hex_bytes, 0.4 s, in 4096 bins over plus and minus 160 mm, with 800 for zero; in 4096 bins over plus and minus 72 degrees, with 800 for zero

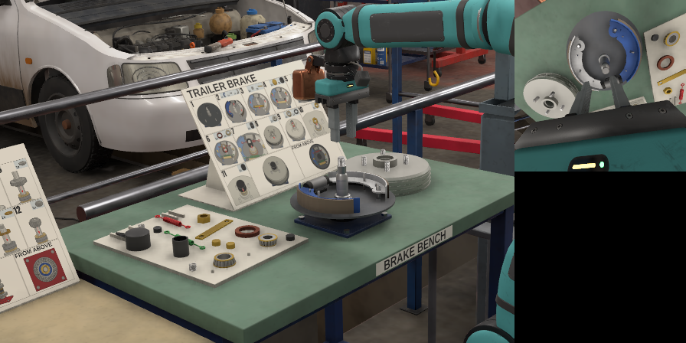R 156 477 1746, 0 100 1, -80 1 -60, 35. Camera 1466, -2 30 95, 100 5 0

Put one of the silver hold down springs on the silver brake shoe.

867CB07FF7FA80C93BB66
